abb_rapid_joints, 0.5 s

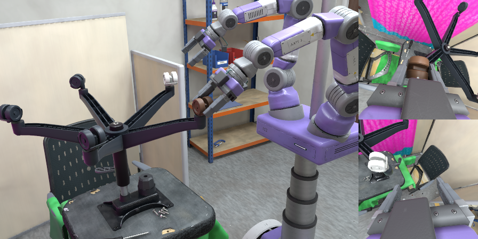R joints -107 33 -124 117 -8 29 -6, 429 -312 583, 64 -40 -66, -21 -91 36, 94. L joints -17 23 -10 90 -7 22 15, 627 125 523, 73 -23 -65, 1 -94 35, 55. Torso joints 366. Camera 1117 932 860, -42 -83 -37, -88 47 -4
T_ROB_R: MoveAbsJ [-106.6,33.3,-123.6,116.9,-8.1,28.7,-6.4], vmax, fine, tool0;
T_ROB_R: g_MoveTo 93.8;
T_ROB_L: MoveAbsJ [-16.8,22.5,-10.2,90.0,-7.4,22.0,15.3], vmax, fine, tool0;
T_ROB_L: g_MoveTo 54.9;
Set_torso [366.5];

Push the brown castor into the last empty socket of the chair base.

T_ROB_R: MoveAbsJ [-106.9,33.4,-123.9,116.9,-8.1,28.8,-6.4], vmax, fine, tool0;
T_ROB_L: MoveAbsJ [-18.0,21.8,-10.9,89.5,-8.1,24.4,16.1], vmax, fine, tool0;
T_ROB_L: g_MoveTo 44.8;
